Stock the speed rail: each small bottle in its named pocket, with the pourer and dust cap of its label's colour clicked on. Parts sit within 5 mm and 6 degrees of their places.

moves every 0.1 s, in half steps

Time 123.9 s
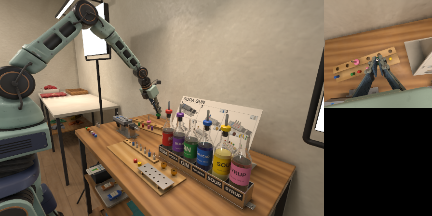C514 R498566501535586536572500430007e422448433

R531454406500512500500
R531456408500512500500
R535456408498512500500
R539456409498512500500
R541458407498514502500
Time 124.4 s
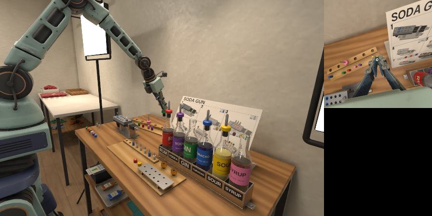C514 R507554476539586532564500423007e420439417

R542458411500514502500
R546460412500514500500
R548460410500514500500
R551460409500514500500
R550462411500516500500
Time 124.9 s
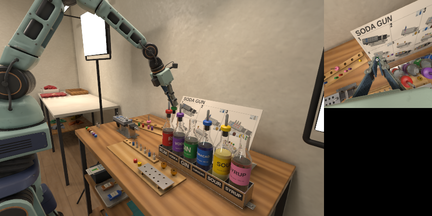C514 R519543451542587527553501415007e420435407

R548464410498516498500
R545466408498514498500
R541470403500514500500
R534476402500514500500
R526482399500514500500
